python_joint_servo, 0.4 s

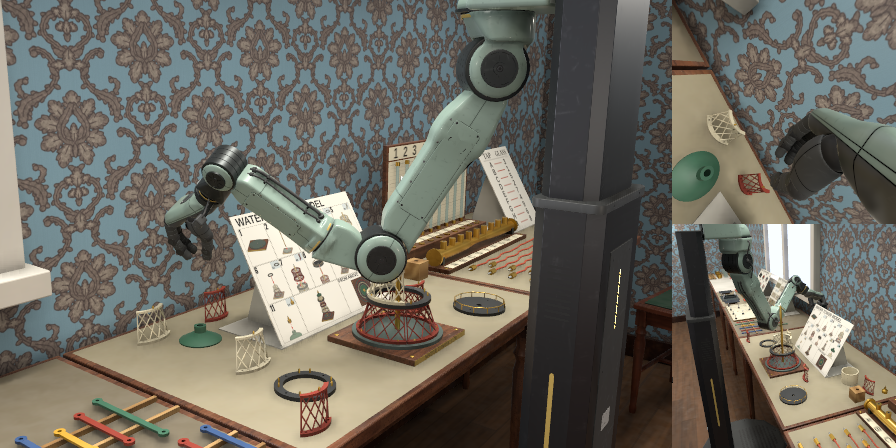R joints -38 24 102 -39 -93 4, 629 245 951, 16 -45 -88, 98 20 7, 24, tips 19 34 149, 30 78 150, 8 78 150, -14 49 80. Torso joints 627. Base. Camera -496 1252 1348, 58 -78 -22, -80 -60 1
arm.servo_j([-0.660, 0.418, 1.777, -0.677, -1.618, 0.071])
arm.gripper.move(0.024)
arm.move_thumb(0.019, 0.034, 0.149)
arm.move_index(0.030, 0.078, 0.150)
arm.move_middle(0.008, 0.078, 0.150)
arm.move_ring(-0.014, 0.049, 0.080)
torso.move(0.627)
base.move(0.000, 0.000, 0.000)

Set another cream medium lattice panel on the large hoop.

arm.servo_j([-0.662, 0.416, 1.782, -0.679, -1.619, 0.071])
arm.move_ring(-0.013, 0.048, 0.079)
base.move(0.025, 0.000, 0.000)
